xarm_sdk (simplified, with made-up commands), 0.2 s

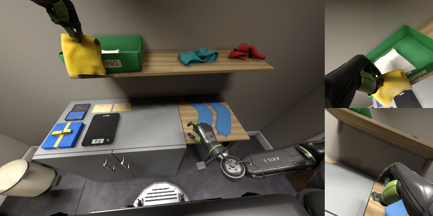R 364 -162 910, 60 33 -73, 77 0 64, 17, tips 15 24 124, 15 69 125, 6 43 74, -10 40 66, -22 39 59. L 537 240 1266, 5 0 -100, -100 -1 -5, 0, tips 15 -40 123, 17 -55 123, 7 -45 62, -10 -43 56, -22 -42 51. Base. Camera 100 -7 1379, 67 -5 -74, -8 -100 0
right.set_servo_cartesian([364.4, -161.9, 910.3, 139.0, -14.6, 102.5])
right.set_gripper_position(149)
right.move_thumb(14.9, 24.4, 124.2)
right.move_index(15.4, 69.1, 125.1)
right.move_middle(6.3, 43.4, 73.8)
right.move_ring(-9.9, 40.1, 66.2)
right.move_little(-21.5, 39.3, 59.2)
left.set_servo_cartesian([537.3, 240.3, 1265.9, -177.3, 0.2, -89.4])
left.set_gripper_position(0)
left.move_thumb(15.4, -39.8, 122.5)
left.move_index(16.9, -55.0, 123.4)
left.move_middle(6.6, -45.2, 62.4)
left.move_ring(-10.0, -42.7, 55.8)
left.move_little(-21.8, -41.8, 51.0)
base.move(0.0, 0.0, 0.0)

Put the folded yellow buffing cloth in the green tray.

right.set_servo_cartesian([364.4, -161.7, 910.5, 139.0, -14.6, 102.5])
right.set_gripper_position(147)
right.move_thumb(15.0, 24.4, 124.2)
right.move_index(15.3, 69.2, 125.1)
right.move_middle(6.2, 43.3, 73.8)
right.move_ring(-9.9, 40.1, 66.3)
right.move_little(-21.3, 39.3, 59.3)
left.set_servo_cartesian([555.5, 240.7, 1262.8, -178.3, 0.3, -89.4])
left.move_thumb(15.8, -45.0, 120.8)
left.move_index(17.5, -50.3, 121.7)
left.move_middle(6.5, -44.9, 63.1)
left.move_ring(-10.5, -42.2, 56.2)
left.move_little(-21.1, -40.9, 51.7)
base.move(0.0, 0.1, 0.0)
